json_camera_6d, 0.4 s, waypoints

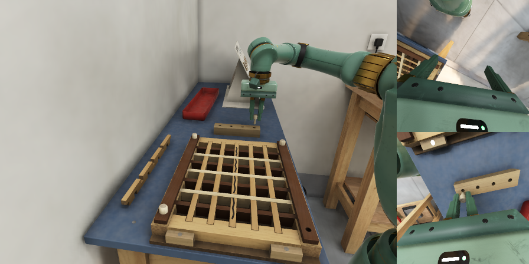R 196 -53 833, 0 91 42, -99 -7 15, 15. L 350 39 250, 0 91 42, 17 41 -89, 110. Base. Camera 361, 0 -91 -42
{"right": {"position": [0.196, -0.053, 0.833], "rotation": [-0.169, 0.410, -0.896, -0.986, -0.071, 0.154], "gripper": 0.015}, "left": {"position": [0.350, 0.039, 0.250], "rotation": [0.985, -0.074, 0.158, 0.175, 0.413, -0.894], "gripper": 0.110}, "base": [0.000, 0.000, 0.000]}

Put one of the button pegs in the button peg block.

{"right": {"position": [0.196, -0.040, 0.837], "rotation": [-0.169, 0.410, -0.896, -0.986, -0.071, 0.153], "gripper": 0.000}, "left": {"position": [0.350, 0.039, 0.250], "rotation": [0.985, -0.074, 0.158, 0.175, 0.413, -0.894], "gripper": 0.110}, "base": [0.000, 0.000, 0.001]}
